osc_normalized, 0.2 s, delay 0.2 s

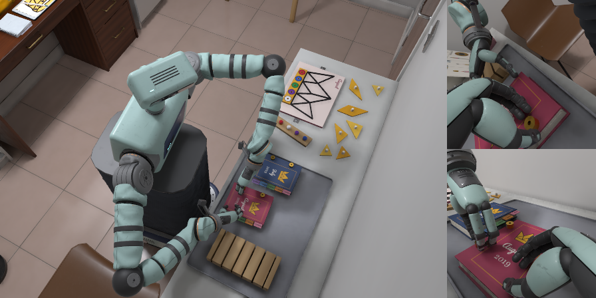R 373 -126 47, -15 69 -71, 97 22 1, 23, tips 13 22 104, 20 57 105, 5 58 105. L 390 -30 49, 1 0 -100, 16 99 0, 23, tips 13 -21 104, 20 -57 105, 6 -57 105. Base. Camera 547 -639 1438, -18 46 -87, 94 33 -2

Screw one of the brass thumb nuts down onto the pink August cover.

[-0.001, -0.003, 0.000, 0.000, 0.000, 0.000, 0.38, 0.000, 0.000, 0.000, 0.000, 0.000, 0.000, 0.000, 0.000, 0.000, -0.015, -0.007, -0.003, 0.003, 0.004, 0.409, 0.41, 0.000, 0.000, 0.000, 0.000, 0.000, 0.000, 0.000, 0.000, 0.000, 0.000, 0.000, 0.000]
